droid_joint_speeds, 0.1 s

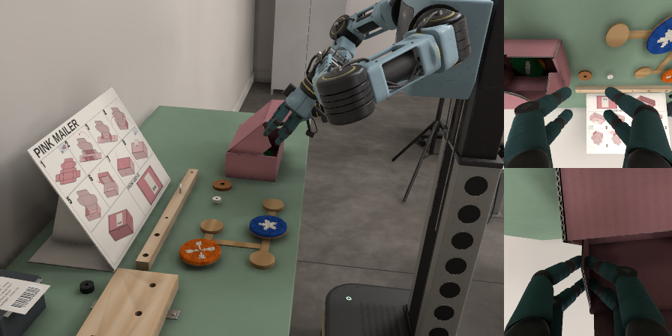R joints 57 49 -118 121 -35 -86 33, 452 -178 881, 96 -5 -29, 7 99 8, 0, tips 19 -11 129, 19 2 128, -19 7 130, -19 -6 130. L joints 69 47 -93 137 32 -88 0, 413 109 945, 57 -2 -82, 3 100 0, 45, tips 19 31 131, 19 -31 131, -19 -31 131, -19 31 131. Torso joints 736. Base. Camera 326 1334 1432, 11 -89 -44, -99 -13 3

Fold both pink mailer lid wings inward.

[0.00, 0.00, 0.00, 0.00, 0.00, 0.00, 0.00, 1.00, 0.000, 0.000, 0.000, 0.000, 0.000, 0.000, 0.000, 0.000, 0.000, 0.000, 0.000, 0.000, 0.23, -0.80, 0.45, -0.64, 1.17, -0.47, -0.03, 0.59, 0.000, 0.000, 0.000, 0.000, 0.000, 0.000, 0.000, 0.000, 0.000, 0.000, 0.000, 0.000, 0.000, 0.000, 0.000, 0.00]
